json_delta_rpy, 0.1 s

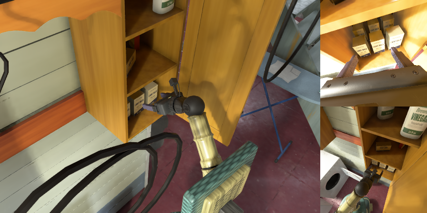R 292 -264 1575, 74 -43 -51, -51 -86 0, 90. Camera 93 529 2366, 15 -69 -71, -96 -28 6

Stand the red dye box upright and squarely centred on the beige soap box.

{"arm": {"position": {"x": 0.2, "y": -0.6, "z": -0.2}}}
